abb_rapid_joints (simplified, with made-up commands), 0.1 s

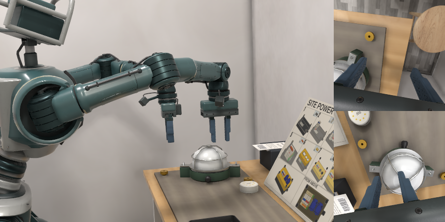R joints 107 12 -115 60 -64 81 139, 581 -93 143, 0 1 -100, -99 14 0, 33. L joints 100 32 -100 96 102 -78 48, 472 93 117, -2 -14 -99, 24 96 -14, 86. Torso joints 310. Base. Camera -58 -1662 545, 28 94 -18, 95 -29 -5
T_ROB_R: MoveAbsJ [107.5,12.5,-115.4,59.8,-64.1,80.6,139.4], v10, fine, tool0;
T_ROB_R: g_MoveTo 33.3;
T_ROB_L: MoveAbsJ [99.6,32.2,-99.6,95.6,102.2,-78.4,47.8], v10, fine, tool0;
T_ROB_L: g_MoveTo 85.5;
Set_torso [309.8];
Set_base [0.0,0.0,0.0];

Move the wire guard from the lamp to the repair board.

T_ROB_R: MoveAbsJ [109.7,10.6,-116.2,64.3,-62.4,79.6,159.0], v300, fine, tool0;
T_ROB_L: MoveAbsJ [98.5,36.3,-97.9,91.8,104.4,-78.5,44.9], v300, fine, tool0;
T_ROB_L: g_MoveTo 109.5;
Set_base [-0.1,0.0,0.0];
